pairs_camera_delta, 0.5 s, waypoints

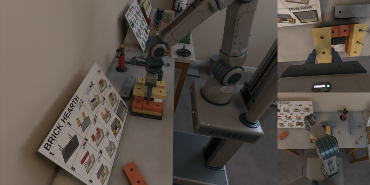R 51 -7 803, -6 73 68, 16 -67 73, 49. Base. Camera 683, 6 -73 -68

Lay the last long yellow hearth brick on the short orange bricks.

position x=-1 y=+13 z=+13 grip=-10
